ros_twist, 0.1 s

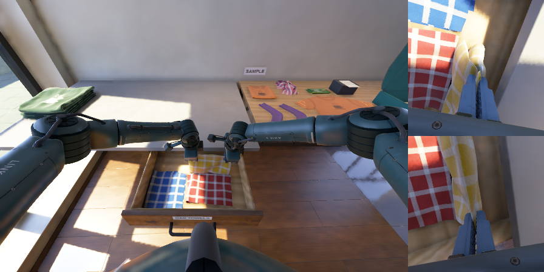R 568 -98 812, 32 9 -94, 95 0 32, 4. L 574 42 815, 32 -6 -95, 95 1 32, 4. Base. Head 0 41. Camera 114 0 1337, 75 0 -66, 0 -100 0

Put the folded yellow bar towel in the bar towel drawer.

right_twist: {linear: {x: -0.075, y: 0.000, z: -0.065}, angular: {x: 0.00, y: 0.00, z: 0.00}}
right_gripper: {position: 0.000}
left_twist: {linear: {x: -0.078, y: -0.005, z: -0.057}, angular: {x: 0.00, y: 0.00, z: 0.00}}
left_gripper: {position: 0.001}
cmd_vel: {linear: {x: 0.000, y: 0.000}, angular: {z: 0.00}}
head: {pan: 0.00, tilt: 0.00}
